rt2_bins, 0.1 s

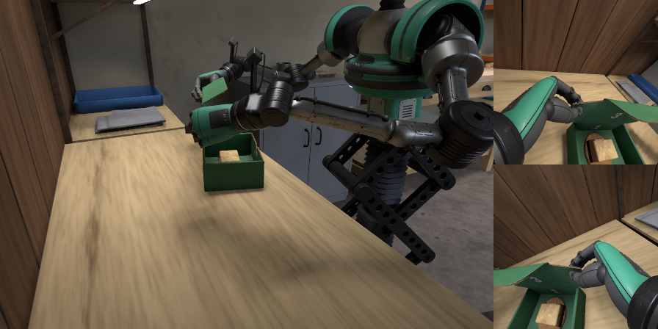R 577 -107 1026, 21 84 -50, 97 -24 0, 0, tips 15 41 124, 24 53 125, 7 55 125, -10 40 64, -21 39 57. L 602 205 1026, 9 -86 -50, -100 -10 0, 0, tips 15 -40 124, 24 -53 125, 6 -54 125, -10 -40 64, -21 -39 58. Base. Camera 642 912 1241, -18 -90 -40, -98 20 -1

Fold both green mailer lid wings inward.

0 126 129 128 128 129 114 255 128 128 128 128 127 128 128 128 128 128 128 127 128 128 128 126 127 128 128 128 142 255 128 128 128 128 129 128 128 128 128 128 128 127 128 127 127 128 128 128
